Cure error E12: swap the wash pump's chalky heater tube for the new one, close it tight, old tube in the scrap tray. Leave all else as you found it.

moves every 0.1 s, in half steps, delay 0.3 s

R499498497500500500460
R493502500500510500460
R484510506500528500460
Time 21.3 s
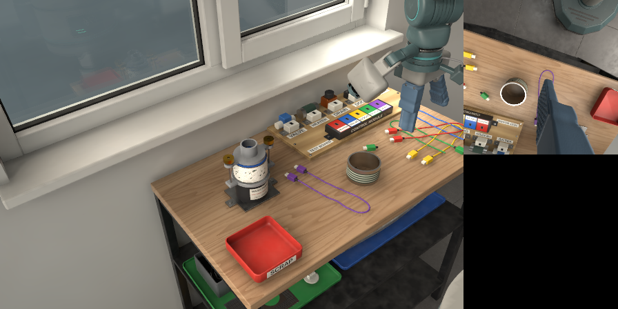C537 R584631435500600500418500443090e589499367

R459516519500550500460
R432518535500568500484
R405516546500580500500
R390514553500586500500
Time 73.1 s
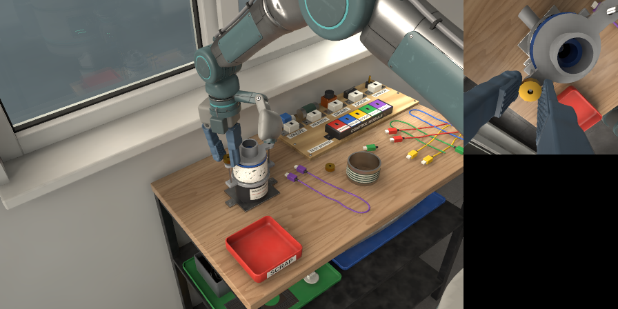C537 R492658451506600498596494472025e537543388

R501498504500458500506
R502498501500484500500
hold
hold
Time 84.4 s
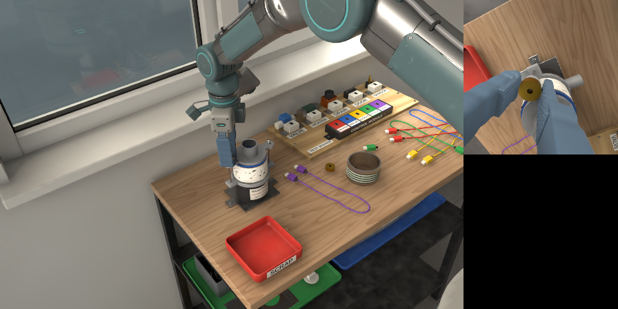C537 R489658456500600501513499599025e537544389

hold
R498498498498474500500
R496498499498444502500
R492498497498412502500
R490498495500392502500
R492498492500380500500
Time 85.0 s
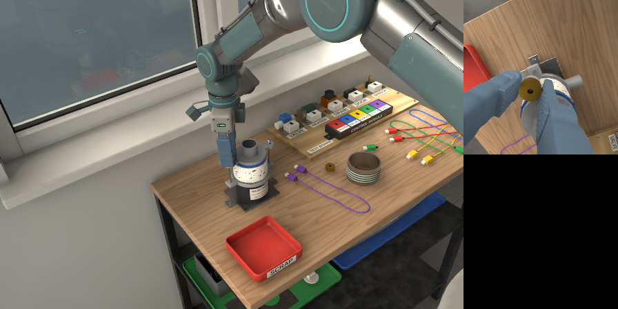C537 R489658456500600501501499600025e537544389

R492498490500378500500
R494498488499378502500
R497498487498380501500
R500498484498380501500
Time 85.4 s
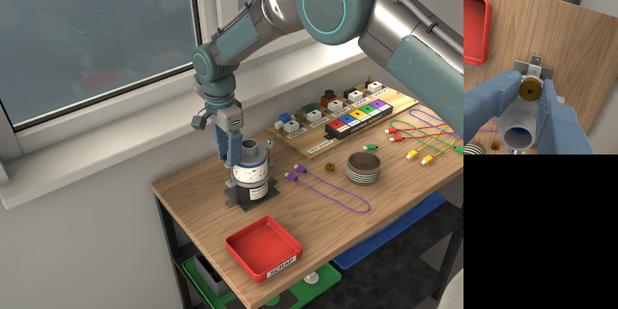C537 R486658455500600501432500573025e536544389

R504498484500378500500
R507498485500378500500
R508498485498378500500
R511498487498378499500
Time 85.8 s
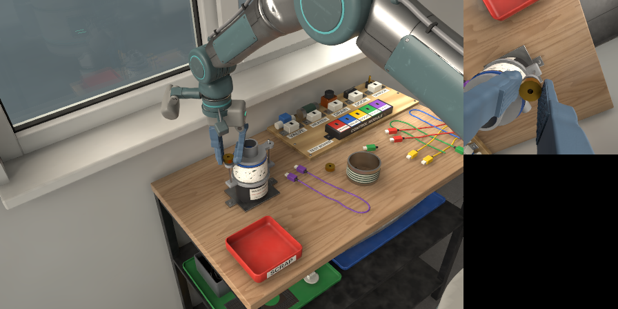C537 R485658452500600500400500496025e535543388

R514498490500378500500
R516498493500380500500
R517498494500380500500
R518498498499380498500
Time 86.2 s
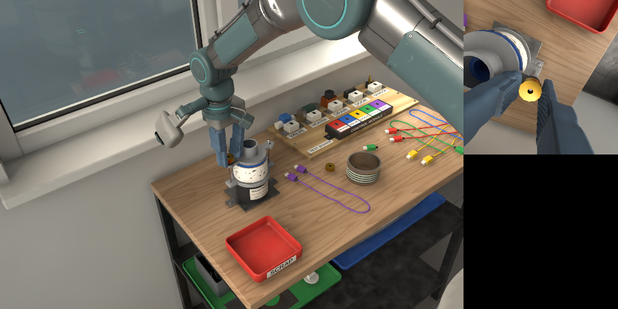C537 R486658450500600501439500421025e536541387

R518500502500378498500
R516500503500378498500
R515500507500378500500
R513498510502380501500
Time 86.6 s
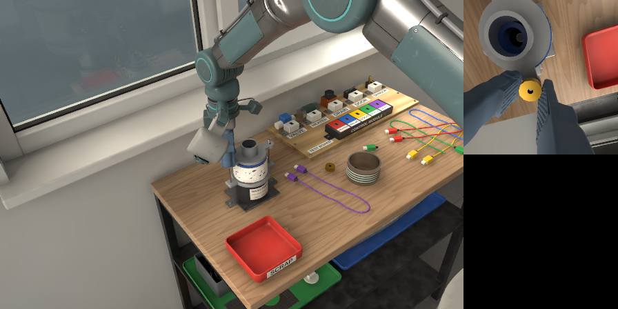C537 R489658449499600500520500402025e537539387

R510498512503380500500
R508500514503378500500
R505500513503382501500
R502500512502400502500
